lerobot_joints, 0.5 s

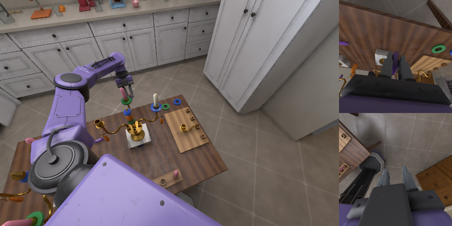R joints 101 60 101 87 -27 -145 63, 523 -359 407, 0 0 -100, 39 -92 0, 35. L joints 86 59 70 46 -19 -115 -107, 485 516 149, -28 -38 -88, 80 -61 1, 19. Torso joints 759. Base. Head 29 54. Camera 114 36 745, 51 28 -81, 48 -88 0
{"right_j1.pos": 101.3, "right_j2.pos": 59.9, "right_j3.pos": 101.1, "right_j4.pos": 87.1, "right_j5.pos": -27.4, "right_j6.pos": -144.8, "right_j7.pos": 63.2, "right_grip.pos": 38, "left_j1.pos": 85.9, "left_j2.pos": 59.0, "left_j3.pos": 69.5, "left_j4.pos": 45.6, "left_j5.pos": -19.2, "left_j6.pos": -115.3, "left_j7.pos": -106.8, "left_grip.pos": 21, "t1.pos": 758.7, "forward.pos": 0.0, "left.pos": 0.0, "turn_left.pos": 0.0, "pan.pos": 28.6, "tilt.pos": 54.3}

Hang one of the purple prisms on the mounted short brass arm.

{"right_j1.pos": 101.2, "right_j2.pos": 60.0, "right_j3.pos": 101.1, "right_j4.pos": 87.2, "right_j5.pos": -27.5, "right_j6.pos": -144.8, "right_j7.pos": 63.2, "right_grip.pos": 38, "left_j1.pos": 84.5, "left_j2.pos": 60.4, "left_j3.pos": 69.2, "left_j4.pos": 45.5, "left_j5.pos": -16.8, "left_j6.pos": -118.9, "left_j7.pos": -109.5, "left_grip.pos": 0, "t1.pos": 758.9, "forward.pos": 0.2, "left.pos": 0.0, "turn_left.pos": 0.0, "pan.pos": 28.5, "tilt.pos": 54.3}
